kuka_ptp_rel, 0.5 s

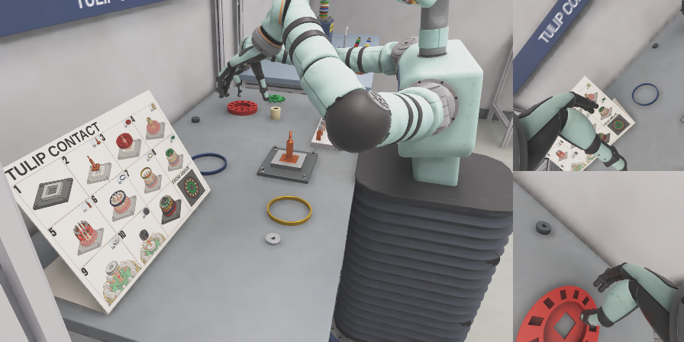R joints 75 43 -35 49 76 -85 46, 712 -316 62, -12 4 -99, 98 -13 -13, 42, tips 13 12 104, 20 67 105, 5 67 105. L joints 79 91 -32 122 123 -110 89, 455 282 287, 0 0 -100, -100 0 0, 81, tips 13 10 103, 18 -89 104, 3 -89 105. Torso joints 205. Base. Camera 192 1031 563, 25 -82 -51, -95 -30 1

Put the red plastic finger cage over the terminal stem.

R: PTP_REL {A1 0.69, A2 -2.16, A3 -1.37, A4 -4.85, A5 -3.76, A6 2.12, A7 3.85}
R: GRIP(42.0)
